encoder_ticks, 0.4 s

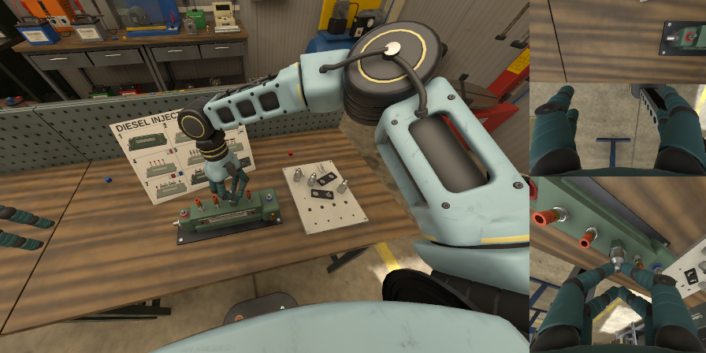R joints 115 1 -119 83 129 -80 122, 411 11 177, -20 -14 -97, 56 -83 1, 5, tips 18 -11 130, 19 11 130, -19 6 128, -19 -5 128. L joints 119 97 -90 124 -75 116 -59, 315 398 306, 0 0 -100, 0 -100 0, 112, tips 19 66 131, 19 -66 131, -19 -66 131, -19 66 131. Torso joints 782. Base. Head -13 52. Camera 126 -14 596, 61 -14 -78, -22 -98 0
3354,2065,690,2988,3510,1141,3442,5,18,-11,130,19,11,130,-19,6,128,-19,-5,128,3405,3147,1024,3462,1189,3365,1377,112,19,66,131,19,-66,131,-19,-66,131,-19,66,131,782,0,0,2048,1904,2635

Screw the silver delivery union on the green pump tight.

3420,2107,611,3052,3665,1320,3999,0,18,-1,126,19,-3,124,-19,-4,123,-19,5,123,3406,3147,1025,3461,1190,3366,1376,112,19,66,131,19,-66,131,-19,-66,131,-19,66,131,782,0,0,2048,1904,2635
